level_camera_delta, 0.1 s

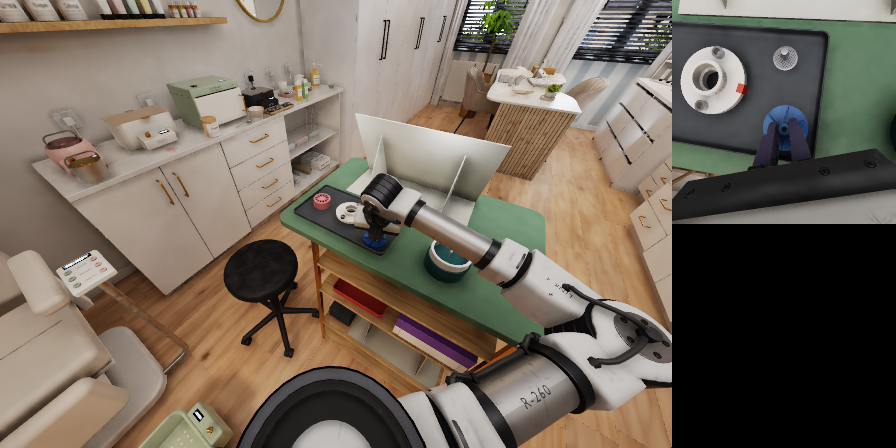R 114 467 449, 11 91 40, 97 0 -26, 15. Base. Camera 497, 0 69 72, 100 0 0

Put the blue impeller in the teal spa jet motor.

R500495500500500500485 B500500500
